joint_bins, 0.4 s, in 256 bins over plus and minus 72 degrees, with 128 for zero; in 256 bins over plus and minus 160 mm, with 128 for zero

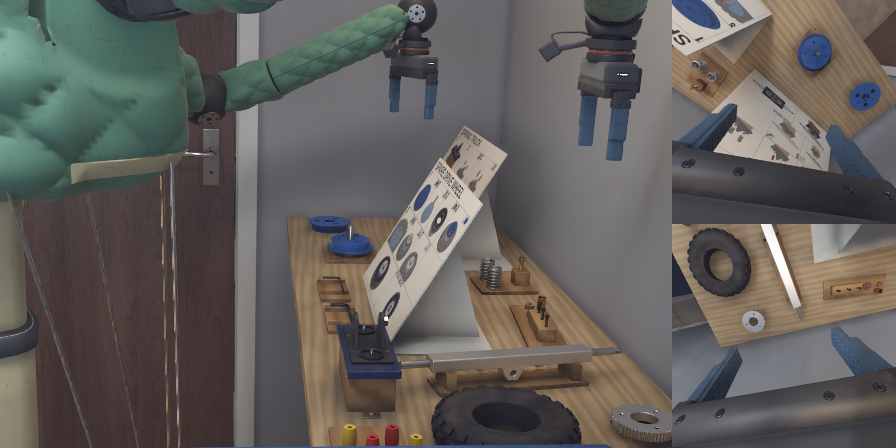R joints 108 76 -113 116 91 -83 69, 651 -479 387, 0 1 -100, 50 86 1, 110. L joints 53 29 -40 91 55 -116 39, 860 213 343, 0 0 -100, 0 100 0, 110. Torso joints 921. Base. Camera -413 -1347 591, 55 80 -25, 83 -56 3

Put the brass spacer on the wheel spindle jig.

119 115 128 122 125 137 137 138 128 128 128 128 128 128 128 255 128 128 128 128
